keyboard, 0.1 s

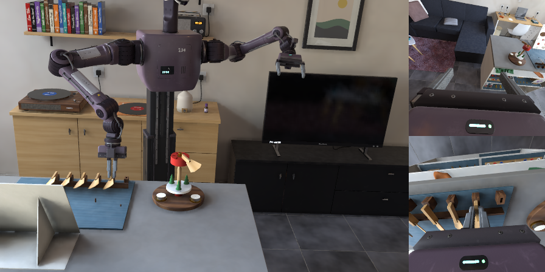R -341 804 1588, 1 96 -29, 100 0 3, 9. L 446 434 2032, -1 53 -85, -100 -5 -2, 110. Base. Camera 855, 2 36 93, 100 -5 0

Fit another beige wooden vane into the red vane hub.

R> x9
